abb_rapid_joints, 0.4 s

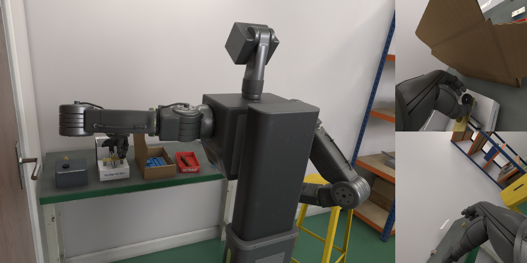R joints -56 16 -7 128 63 43 35, 288 -261 90, 96 28 6, 28 -96 4, 81, tips 13 -10 103, 18 89 104, 3 90 105, -11 90 102, -24 88 86. L joints 95 79 -113 109 87 -37 -4, 482 327 109, -1 1 -100, -83 55 2, 26, tips 13 -20 104, 21 -58 105, 6 -59 105, -8 -36 49, -18 -34 44. Torso joints 720. Base. Camera -691 529 653, 85 -40 -34, -40 -91 8
T_ROB_R: MoveAbsJ [-56.2,15.5,-7.0,127.6,63.3,43.3,35.0], vmax, fine, tool0;
T_ROB_R: g_MoveTo 80.6;
T_ROB_R: Set_thumb [12.6,-10.4,103.3];
T_ROB_R: Set_index [17.7,89.0,104.3];
T_ROB_R: Set_middle [3.3,89.7,105.3];
T_ROB_R: Set_ring [-10.5,89.9,102.2];
T_ROB_R: Set_little [-23.6,87.9,85.7];
T_ROB_L: MoveAbsJ [95.1,78.7,-112.9,109.1,87.3,-36.8,-4.0], vmax, fine, tool0;
T_ROB_L: g_MoveTo 26.1;
T_ROB_L: Set_thumb [12.9,-19.9,104.4];
T_ROB_L: Set_index [20.6,-58.5,105.1];
T_ROB_L: Set_middle [5.5,-58.7,104.7];
T_ROB_L: Set_ring [-8.3,-36.1,48.5];
T_ROB_L: Set_little [-18.3,-34.0,44.0];
Set_torso [719.7];
Set_base [0.0,0.0,0.0];

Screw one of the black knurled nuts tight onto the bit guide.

T_ROB_R: Set_index [17.8,89.0,104.3];
T_ROB_R: Set_ring [-10.6,89.9,102.2];
T_ROB_L: MoveAbsJ [93.2,79.0,-113.4,113.7,65.0,-36.5,27.2], vmax, fine, tool0;
T_ROB_L: g_MoveTo 27.2;
T_ROB_L: Set_thumb [12.9,-19.6,104.4];
T_ROB_L: Set_index [19.7,-58.9,105.1];
T_ROB_L: Set_middle [5.5,-58.8,104.6];
T_ROB_L: Set_ring [-8.3,-34.1,54.5];
T_ROB_L: Set_little [-17.4,-32.5,49.0];
